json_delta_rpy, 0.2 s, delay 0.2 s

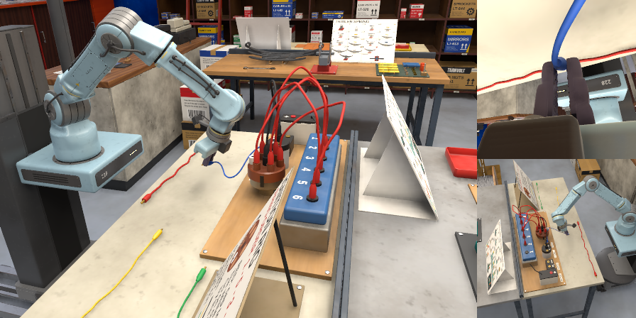R 542 -17 75, -38 10 -92, -25 -97 0, 10. Base. Camera 943 -998 575, -27 86 -43, 96 29 -3

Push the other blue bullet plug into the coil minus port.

{"arm": {"position": {"x": 1.9, "y": 20.5, "z": 12.1}, "rotation": {"roll": -0.8, "pitch": -7.9, "yaw": 8.8}, "grip": 0.00}}
